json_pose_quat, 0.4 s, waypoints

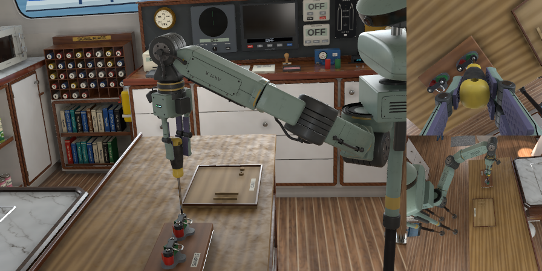R 728 187 242, 0 0 -100, -68 -73 0, 31. Base. Camera 584 1419 685, 6 -95 -31, -100 -4 -7
{"arm": {"position": [0.728, 0.187, 0.242], "rotation": [0.002, -0.930, 0.366, -0.001], "gripper": 0.031}, "base": [0.000, 0.000, 0.000]}

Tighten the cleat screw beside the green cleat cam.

{"arm": {"position": [0.727, 0.188, 0.238], "rotation": [-0.002, -0.659, 0.752, 0.004], "gripper": 0.000}}
